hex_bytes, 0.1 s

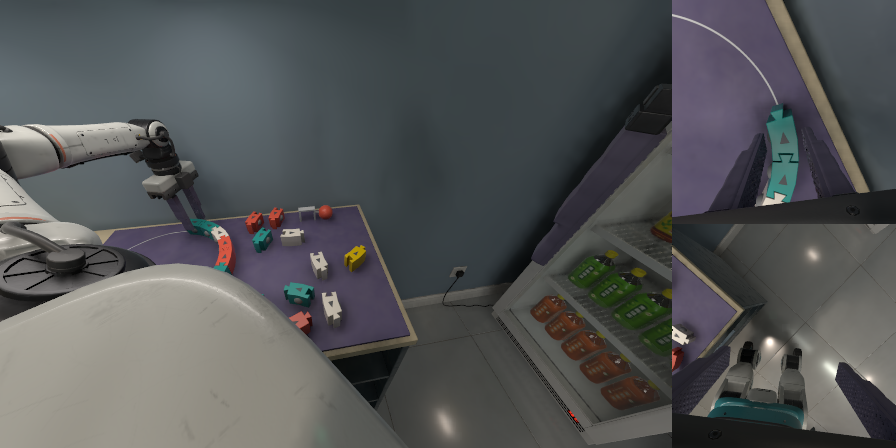R 245 152 94, 0 100 0, 70 0 -72, 128. L -433 433 530, 0 100 0, 15 0 99, 44. Base. Head 46 40. Camera 488, 0 64 76, 100 0 0

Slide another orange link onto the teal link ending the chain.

8008008008008008000007EF7EA7908017FF88EA82800800800800800
